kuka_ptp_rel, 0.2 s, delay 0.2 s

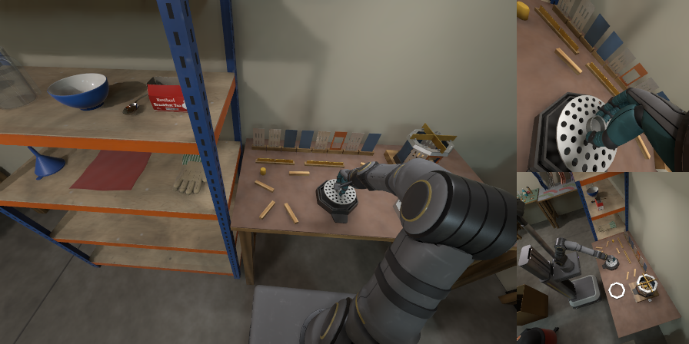R joints 32 22 16 114 30 11 -47, 519 -94 63, 0 0 -100, 100 1 0, 25, tips 14 18 105, 17 55 106, 4 56 105. Torso joints 516. Base. Camera 19 165 667, 68 6 -73, 9 -100 0

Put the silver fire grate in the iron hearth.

PTP_REL {A1 0.50, A2 0.69, A3 0.64, A4 0.12, A5 0.20, A6 -0.79, A7 -0.49}
GRIP(10.0)
